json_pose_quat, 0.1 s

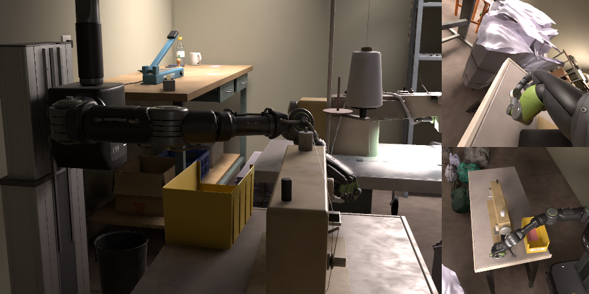R 699 -44 800, -1 -2 -100, 99 -13 -1, 11, tips 19 32 97, 21 68 97, 6 50 61, -12 47 56, -25 45 51. Camera 705 -1298 1218, -22 95 -22, 97 23 0
{"arm": {"position": [0.699, -0.044, 0.800], "rotation": [0.002, 0.752, 0.659, -0.011], "gripper": 0.011, "thumb": [0.019, 0.032, 0.097], "index": [0.021, 0.068, 0.097], "middle": [0.006, 0.050, 0.061], "ring": [-0.012, 0.047, 0.056], "little": [-0.025, 0.045, 0.051]}}

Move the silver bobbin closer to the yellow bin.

{"arm": {"position": [0.698, -0.045, 0.805], "rotation": [0.001, 0.752, 0.658, -0.013], "gripper": 0.000, "thumb": [0.019, 0.036, 0.095], "index": [0.022, 0.061, 0.095]}}
